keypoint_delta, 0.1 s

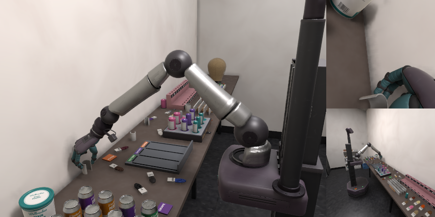R -342 572 973, -13 97 21, -86 0 -52, 33, tips 15 21 124, 24 69 125, 6 68 126, -10 40 58, -21 40 53. Base. Camera 642, -1 33 94, 100 3 0

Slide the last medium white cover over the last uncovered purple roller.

R535457534488500492513500506t501515497i499493499m501492497r500501499l500500499 B500500500
